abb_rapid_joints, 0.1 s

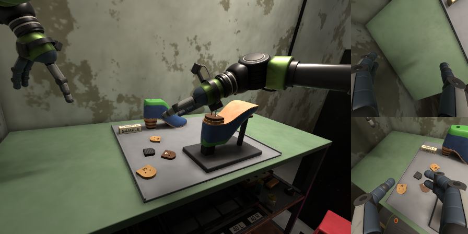R joints -7 -24 112 63 -64 39, 440 -56 200, 73 33 -61, 37 -93 -6, 62, tips 0 -40 145, 12 39 147, -12 39 146. L joints 5 38 57 27 -112 39, 690 223 227, 25 -2 -97, -72 -67 -18, 126, tips 0 75 145, 12 -74 147, -12 -74 147. Torso joints 818. Base. Camera 96 241 342, 71 -62 -33, -64 -77 9
T_ROB_R: MoveAbsJ [-6.8,-23.9,111.8,63.0,-64.3,39.2], vmax, fine, tool0;
T_ROB_R: g_MoveTo 61.5;
T_ROB_R: Set_thumb [0.0,-39.8,145.2];
T_ROB_R: Set_index [11.5,38.8,146.6];
T_ROB_R: Set_middle [-11.5,38.8,146.3];
T_ROB_L: MoveAbsJ [5.0,38.0,56.6,26.7,-112.0,39.5], vmax, fine, tool0;
T_ROB_L: g_MoveTo 126.1;
T_ROB_L: Set_thumb [0.0,75.2,145.4];
T_ROB_L: Set_index [11.5,-74.1,146.5];
T_ROB_L: Set_middle [-11.5,-74.1,146.5];
Set_torso [817.5];
Set_base [0.0,0.0,0.0];

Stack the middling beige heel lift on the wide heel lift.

T_ROB_R: MoveAbsJ [-12.4,-19.8,106.5,52.9,-67.6,27.0], vmax, fine, tool0;
T_ROB_R: g_MoveTo 61.7;
T_ROB_R: Set_thumb [0.0,-39.7,145.2];
T_ROB_R: Set_middle [-11.5,39.1,146.4];
T_ROB_L: MoveAbsJ [5.0,38.0,56.6,26.8,-112.0,39.5], vmax, fine, tool0;
Set_base [0.1,0.2,0.0];
